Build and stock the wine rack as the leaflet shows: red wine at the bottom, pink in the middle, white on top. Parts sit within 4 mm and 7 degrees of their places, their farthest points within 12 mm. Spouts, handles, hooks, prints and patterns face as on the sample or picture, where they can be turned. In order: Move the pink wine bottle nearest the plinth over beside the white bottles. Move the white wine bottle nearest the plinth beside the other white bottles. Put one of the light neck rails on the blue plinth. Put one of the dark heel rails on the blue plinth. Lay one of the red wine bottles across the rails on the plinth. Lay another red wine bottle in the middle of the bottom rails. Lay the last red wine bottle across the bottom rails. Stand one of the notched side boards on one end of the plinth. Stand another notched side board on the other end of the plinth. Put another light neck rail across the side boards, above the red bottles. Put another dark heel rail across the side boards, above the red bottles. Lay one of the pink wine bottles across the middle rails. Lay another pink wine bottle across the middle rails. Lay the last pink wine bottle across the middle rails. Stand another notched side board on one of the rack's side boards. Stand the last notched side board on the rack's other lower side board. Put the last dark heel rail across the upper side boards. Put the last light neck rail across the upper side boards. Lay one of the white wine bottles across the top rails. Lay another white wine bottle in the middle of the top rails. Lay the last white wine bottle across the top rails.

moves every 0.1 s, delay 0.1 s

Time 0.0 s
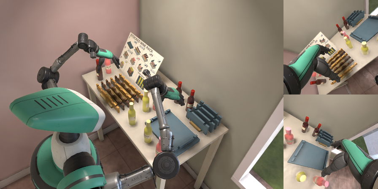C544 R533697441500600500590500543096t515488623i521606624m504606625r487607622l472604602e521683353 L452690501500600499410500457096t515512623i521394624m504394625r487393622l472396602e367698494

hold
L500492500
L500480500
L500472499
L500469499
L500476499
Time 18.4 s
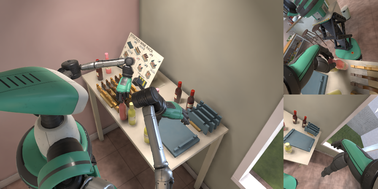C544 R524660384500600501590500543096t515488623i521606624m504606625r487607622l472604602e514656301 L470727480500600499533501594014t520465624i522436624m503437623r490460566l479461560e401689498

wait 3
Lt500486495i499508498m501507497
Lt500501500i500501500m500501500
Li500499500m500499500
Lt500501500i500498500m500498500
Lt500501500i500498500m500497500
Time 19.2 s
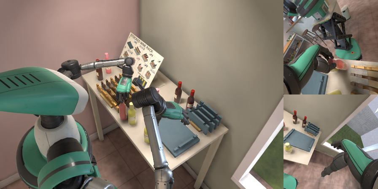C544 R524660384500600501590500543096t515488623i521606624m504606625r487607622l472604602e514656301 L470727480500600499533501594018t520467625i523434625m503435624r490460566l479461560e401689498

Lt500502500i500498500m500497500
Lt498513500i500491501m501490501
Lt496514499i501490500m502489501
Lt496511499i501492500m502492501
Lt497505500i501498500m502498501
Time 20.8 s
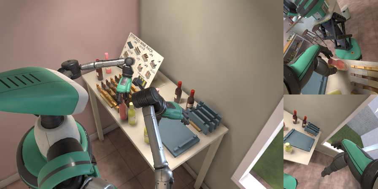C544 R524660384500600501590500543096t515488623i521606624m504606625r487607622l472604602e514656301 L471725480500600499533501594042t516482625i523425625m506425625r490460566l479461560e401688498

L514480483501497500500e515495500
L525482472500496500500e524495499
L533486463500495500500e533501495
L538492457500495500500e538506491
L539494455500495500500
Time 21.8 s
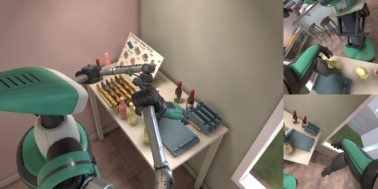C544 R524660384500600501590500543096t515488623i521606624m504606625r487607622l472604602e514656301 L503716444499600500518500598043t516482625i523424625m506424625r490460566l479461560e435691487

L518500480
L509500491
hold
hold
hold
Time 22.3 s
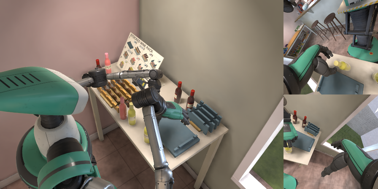C544 R524660384500600501590500543096t515488623i521606624m504606625r487607622l472604602e514656301 L508716438500600500516500599043t516482625i523424625m506424625r490460566l479461560e440691484

hold
hold
L500505500500499500500t499496499i500504500m500504500
L500512501t500490499r500500499l500500499e497502502
L499520501t500498500i500501500m500501500l499500500e495504502
L500523501500499500500t500496500i500502500m500502500l499500500
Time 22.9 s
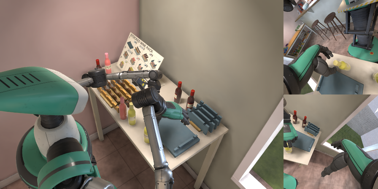C544 R524660384500600501590500543096t515488623i521606624m504606625r487607622l472604602e514656301 L508721439500600500515500599033t515475624i523428625m506428625r490460566l479461559e439692485

L500520500t501486497i499508499m500508498r500500498l500500498
L500514500t500497500i500501500m500501500r500500501l501500500
L500507500t500504501r500500501
Lt499510502
hold
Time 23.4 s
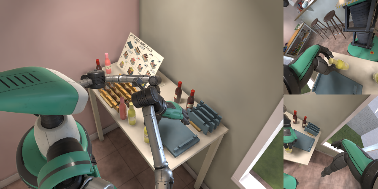C544 R524660384500600501590500543096t515488623i521606624m504606625r487607622l472604602e514656301 L508727439500600500514500599032t515475625i523429625m506429625r490460566l479461559e437694484

hold
Lt501490499i498507500m498508500
Lt503477496i499509499m498512497
Lt504474494i499514496m498514494
Lt504475493i499514496m500514494
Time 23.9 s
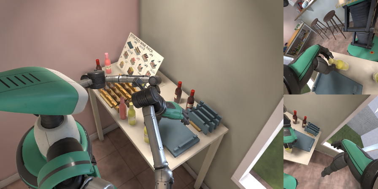C544 R524660384500600501590500543096t515488623i521606624m504606625r487607622l472604602e514656301 L508727439500600500514500599016t517466624i523434624m504437623r490460566l479461559e437694484

Lt503471488i499514495m500513493
Lt502469486m501513493
Li499514495
Li498515495
hold
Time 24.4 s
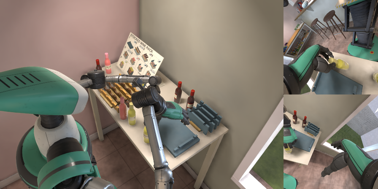C544 R524660384500600501590500543096t515488623i521606624m504606625r487607622l472604602e514656301 L508727439500600500514500599014t519464624i524433625m503437623r490460566l479461559e437694484

Li498516495
hold
hold
Le501505497
Le502514492
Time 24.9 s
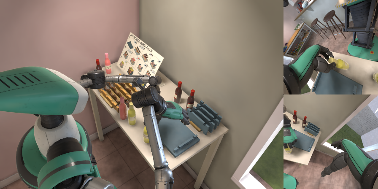C544 R524660384500600501590500543096t515488623i521606624m504606625r487607622l472604602e514656301 L508727439500600500514500599014t519464624i524433625m504437623r490460566l479461559e437695484

Le503521487
Le503523484
Le504522482
L499500500e504520482
Le503513488
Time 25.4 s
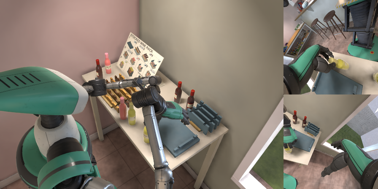C544 R524660384500600501590500543096t515488623i521606624m504606625r487607622l472604602e514656301 L508727439500600500514500599014t519464624i524433625m504437623r490460566l479461559e439705476

hold
hold
L500499500
L500495500
L500489500500499501500e502491506
L501478503500495500500e501482513
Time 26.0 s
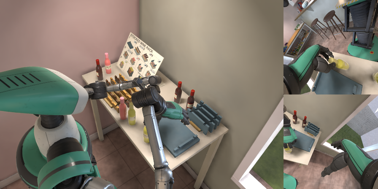C544 R524660384500600501590500543096t515488623i521606624m504606625r487607622l472604602e514656301 L508726439500600500514500599014t519464624i524433625m504437623r490460566l479461559e439706476

L503469508500489500500e497476519
L503465518500479500500e490480520
L502469529500470500500e482487521
L497476539500465499500
L491483545500463499500
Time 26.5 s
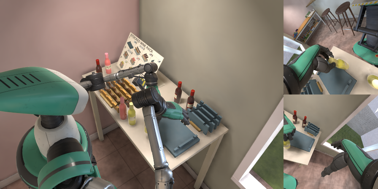C544 R524660384500600501590500543096t515488623i521606624m504606625r487607622l472604602e514656301 L509711450500600500474500597014t519464624i524433625m504437623r490460566l479461559e432697486

L484492550500463500500
L479500552500463500500
L473509553500463500500e439501515
L469515552501463500500
L468522547501465500500
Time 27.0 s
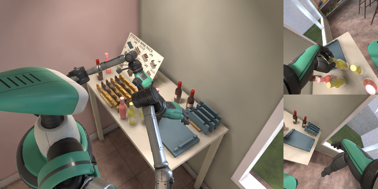C544 R524660384500600501590500543096t515488623i521606624m504606625r487607622l472604602e514656301 L498712476500600500420500560014t519464624i524433625m504437623r490460566l479461559e404697495

L469525540501468500500
L476521527501477500500
L484515517501485500500
L493508507500493500500
L498503502
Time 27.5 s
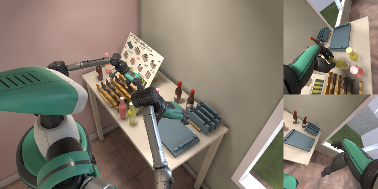C544 R524660384500600501590500543096t515488623i521606624m504606625r487607622l472604602e514656301 L487722489500600501404500528014t519463624i524433625m504437623r490460566l479461559e382688496

L500499500
hold
hold
hold
L500503500
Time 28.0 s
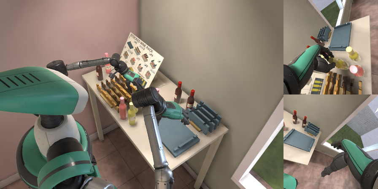C544 R524660384500600501590500543096t515488623i521606624m504606625r487607622l472604602e514656301 L487722489500600501404500528014t519463624i524433625m504437623r490460566l479461559e382688496

L500507500
L500510500499500501500
L500511501
L500509501
L500505500
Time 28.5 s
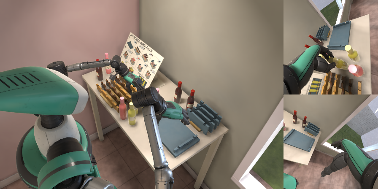C544 R524660384500600501590500543096t515488623i521606624m504606625r487607622l472604602e514656301 L487727490499600500404499528014t519463624i524433625m504437623r490460566l479461559e382690496

hold
L500500499
hold
L500500500
L500501500t500478490i498512496m501510495
Lt500492498i499504499m500503499
Lt500501500i500499500m500499500
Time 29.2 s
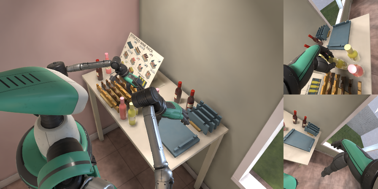C544 R524660384500600501590500543096t515488623i521606624m504606625r487607622l472604602e514656301 L487727489500600500404500528014t519464624i524433625m504437622r490460566l479461559e382690496

Lt500501500i500499500
Lt500502500i500498500m500498500
Lt500502500i500498500m500498500
Lt499507500i500494500m500493501
Lt498515500i500491500m501487502
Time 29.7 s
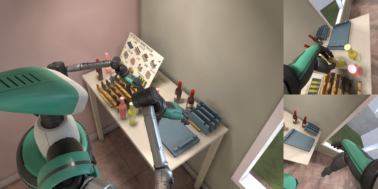C544 R524660384500600501590500543096t515488623i521606624m504606625r487607622l472604602e514656301 L487727489499600500404499528020t519467624i524430625m503434623r490460566l479461559e382690496

Lt497513500i500494500m502489502
Li500498500m502494501
Li500502500m502500500
Lt499501500m501502500
hold
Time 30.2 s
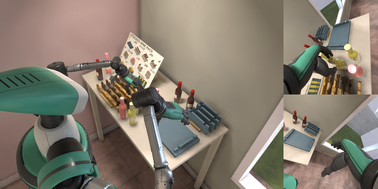C544 R524660384500600501590500543096t515488623i521606624m504606625r487607622l472604602e514656301 L487727489499600500404499528042t515481624i524425625m506425625r490460566l479461559e382690496

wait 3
L500495500t500496500i500504500m500504500
L500489502500499500500
L504482508500496500500i500504500
L508477516500492500500t500496499i499501500
L513477528500486500500t501486497i499506499m500506499r500500498l500500498
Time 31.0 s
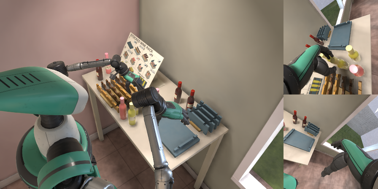C544 R524660384500600501590500543096t515488623i521606624m504606625r487607622l472604602e514656301 L488722492499600500403499524034t515478624i524429625m506429625r490460566l479461559e384690496

L515480539500481500500t500498500i500501500m500501500r500500499l500500501
L513488547500478500500t500490498i500506499m500505499r500500498l500500499
L508495550500477500500t499507502i500498501m500498501r500500501l500500501
L501504550500477500500
L495512550501477500500
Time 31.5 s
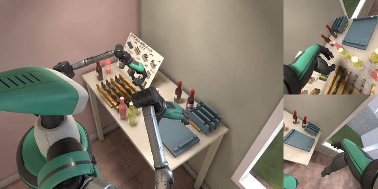C544 R524660384500600501590500543096t515488623i521606624m504606625r487607622l472604602e514656301 L494716513499600499401499490024t515471623i523432625m506432625r490460565l479461559e391691497

L488523547501478500500
L484530544501479500500
L482536539501481500500t500501500
L480540535502483500500
L479543529501484500500
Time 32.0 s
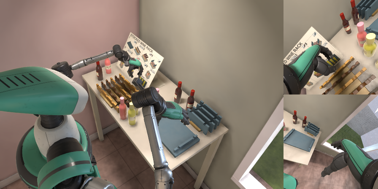C544 R524660384500600501590500543096t515488623i521606624m504606625r487607622l472604602e514656301 L487729535499600499411499455031t515476625i523430625m506430625r490460566l479461559e386691496

L479542525501486500500
L484534517501490500500
L489523511501494500500
L495511505
L498504501500499500500
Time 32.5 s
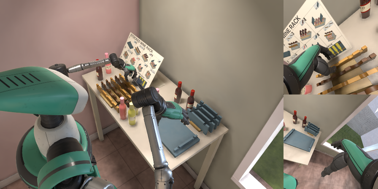C544 R524660384500600501590500543096t515488623i521606624m504606625r487607622l472604602e514656301 L479746545500600500421500439032t515477624i523430625m506430625r490460566l479461559e383693495

hold
hold
L501503499t500497500i500503500m500502500
L501508499t500494500i500505500m500505500
L501515499i500505500
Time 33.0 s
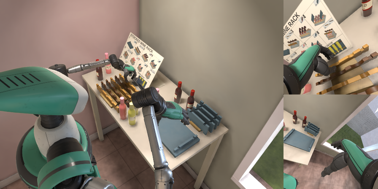C544 R524660384500600501590500543096t515488623i521606624m504606625r487607622l472604602e514656301 L479748545500600500421500439027t515474625i523432626m506432625r490460566l479461559e383694494

L501520499t500495500i500505500m500505500
L501523499t500496499i500503499m500502499
L501522499t501486496i499507498m500506498r500500498l500500498
L500517500t500497499i500502499m500501499r499500500l501500500
L499511500t501491497i500505499m500505499r500500498l500500499
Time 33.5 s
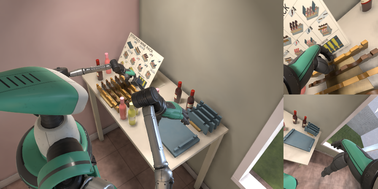C544 R524660384500600501590500543096t515488623i521606624m504606625r487607622l472604602e514656301 L479758545500600500421500439010t515464623i523439624m506438624r490460565l479461559e385699493

Lt501493498i500505499m500504499r500500497l501500497
L500501500t501491497l501500497
Lt501493498r500500497
Lt500496499i499503499r500500497l500500498
Lt500499500i500502500m500501500l500500498
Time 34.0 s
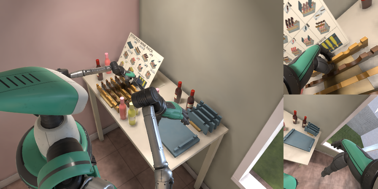C544 R524660384500600501590500543096t515488623i521606624m504606625r487607622l472604602e514656301 L479760545500600500421500439008t515463622i523441624m506440624r490460562l479461556e385699493

Lt500500501i500501500m500500501r500500497l500500498
Lt501494498i500503499m500502499r500499499l500499499
Lt502485494i499507497m500506497
Lt502481492i498509497m500508496r500499499l500499499
Lt502481492i498511496m500509496
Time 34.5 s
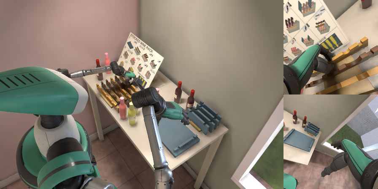C544 R524660384500600501590500543096t515488623i521606624m504606625r487607622l472604602e514656301 L479760545500600500421500439007t516462622i523441624m506441624r490459559l479460553e385699493

Lt502481492r500499498l500499498
Lt502480492i498512496m499510496
hold
Ll501502502
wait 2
Ll502501501
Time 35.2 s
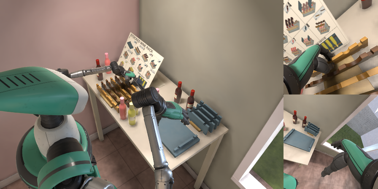C544 R524660384500600501590500543096t515488623i521606624m504606625r487607622l472604602e514656301 L479760545500600500421500439006t515462623i523441625m506441624r491459557l480461554e385699493

hold
Ll501501501
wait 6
L499501500
hold
hold
L500497500
L500490500
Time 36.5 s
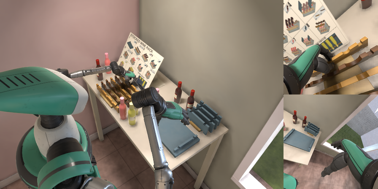C544 R524660384500600501590500543096t515488623i521606624m504606625r487607622l472604602e514656301 L479759544500600500421500439006t515462623i523441625m506441624r491459557l480462554e385699493

L501474500
L503459500500500499500
L508446500
L513441499501500499500
L519440496501500499500
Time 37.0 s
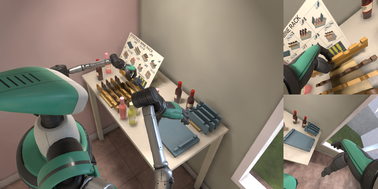C544 R524660384500600501590500543096t515488623i521606624m504606625r487607622l472604602e514656301 L482739545501600500421501439006t515462623i523441625m506441624r491459557l480462554e385693495

L523444492501500499500
L528447485501501498500
L530450478501501498500
L532453471501500498500
L533458465502500498500
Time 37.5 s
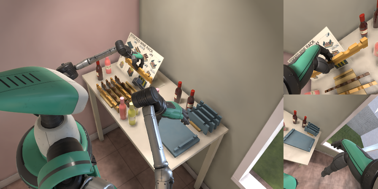C544 R524660384500600501590500543096t515488623i521606624m504606625r487607622l472604602e514656301 L498710534504600503421505439006t515462623i523441625m506441624r491459557l480462554e398692497

L534465458
L534471454501500498500
L534477450501500498500
L534483447502501498500e534500493
L533489443502501498500
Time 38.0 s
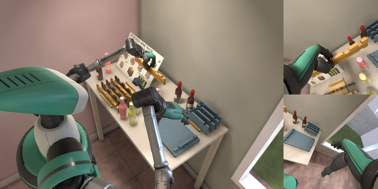C544 R524660384500600501590500543096t515488623i521606624m504606625r487607622l472604602e514656301 L516698510507600506420509440006t515462623i523441625m506441624r491459557l480462554e416693495

L531495442501500498500
L529501441501500498500
L527508441501500498500
L524514441501501498500
L522520442501501498500
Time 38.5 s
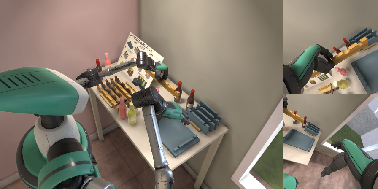C544 R524660384500600501590500543096t515488623i521606624m504606625r487607622l472604602e514656301 L530702480511599508420513441006t515462623i523441625m506441624r491459557l480462554e432696487

L518527444502500498500
L515533447502500498500
L510539451501500498500e509517481
L506544455501501498500e504518483
L501549461501501498500e498521485
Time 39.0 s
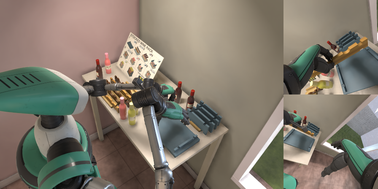C544 R524660384500600501590500543096t515488623i521606624m504606625r487607622l472604602e514656301 L536718457514599510421517441006t515462623i523441625m506441624r491459557l480462554e440705476

L497553466501500498500e494523486
L492554474501500498500
L490551480501500498500
L491541487
L493528492501500499500
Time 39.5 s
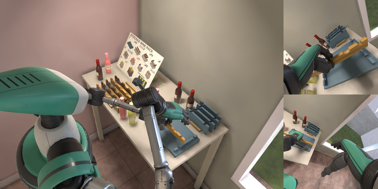C544 R524660384500600501590500543096t515488623i521606624m504606625r487607622l472604602e514656301 L533744444516598512421520442006t515462623i523441625m506441624r491459557l480462554e434716470

L496513496
L498504499
L500499500
hold
hold
L499500499501501499500
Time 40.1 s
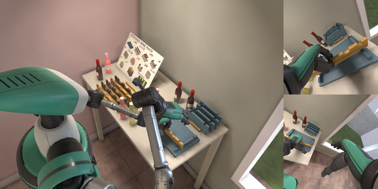C544 R524660384500600501590500543096t515488623i521606624m504606625r487607622l472604602e514656301 L532748443517598512421521442006t515462623i523441625m506441624r491459557l480462554e433717470

L499502497502501498500
L498503496502502498500
L498503496502502498500
L499503498502501498500
L500503499
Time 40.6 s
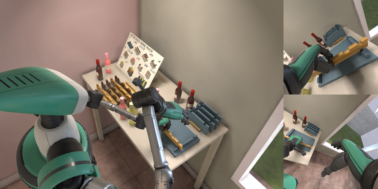C544 R524660384500600501590500543096t515488623i521606624m504606625r487607622l472604602e514656301 L531749441521597515421526445006t515462623i523441625m506441624r491459557l480462554e432718470

L500502501
L499501502
L499501502499500499500
L499501501498500499500
L499501500
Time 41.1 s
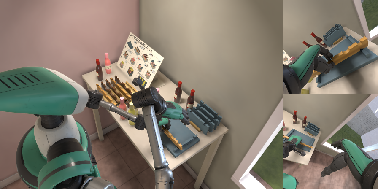C544 R524660384500600501590500543096t515488623i521606624m504606625r487607622l472604602e514656301 L531750442522597514421526445006t515462623i523441625m506441624r491459557l480462554e431718470

L500501499
L500501499
L500501500
hold
hold
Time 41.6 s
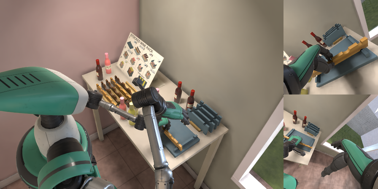C544 R524660384500600501590500543096t515488623i521606624m504606625r487607622l472604602e514656301 L531751442522597514421526445006t515462623i523441625m506441624r491459557l480462554e431719470

hold
L499501500500499499500
L499503500
L498503499499500500500
L498501499499500501500
L498499499498500502500
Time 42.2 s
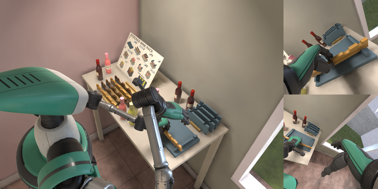C544 R524660384500600501590500543096t515488623i521606624m504606625r487607622l472604602e514656301 L531752441522597513421525444006t515462623i523441625m506441624r491459557l480462554e430719470

L499499499
L500500499
hold
L500501500501500499500
hold
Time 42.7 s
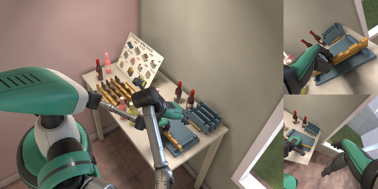C544 R524660384500600501590500543096t515488623i521606624m504606625r487607622l472604602e514656301 L531752441521597512421524444006t515462623i523441625m506441624r491459557l480462554e430719470

L500501500501500499500
L500500500
hold
hold
L500500501498500503500e503496502
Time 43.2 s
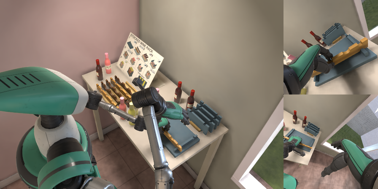C544 R524660384500600501590500543096t515488623i521606624m504606625r487607622l472604602e514656301 L531753441521597513421525444006t515462623i523441625m506441624r491459557l480462554e430719470

L500500501496499505500
L500501501496499504500
L500502500
L500502500499501500500
L501502501498501501500
